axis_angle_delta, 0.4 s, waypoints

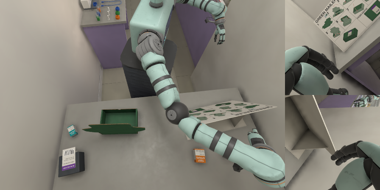R 553 -500 1146, 64 1 -77, -15 98 -11, 74, tips 13 -4 105, 18 83 105, 3 83 106. L 434 224 1000, 13 -23 -96, -49 83 -26, 28, tips 13 -19 104, 18 -59 105, 3 -60 105. Base. Camera 151 -663 1713, -16 41 -90, 96 29 -4

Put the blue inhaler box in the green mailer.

right position: 0.6 -1.7 0.0; rotation: -0.98 0.21 -0.08 0.8; thumb: 0.0 0.1 0.0; index: 0.0 0.0 0.1; middle: 0.0 0.0 0.0
left position: 0.0 0.1 0.0; rotation: -0.98 -0.06 -0.21 0.1; gripper: 2.8; thumb: 0.0 0.1 0.0; index: 0.0 0.1 0.1; middle: 0.0 0.0 0.0
base: 0.0 0.0 0.0
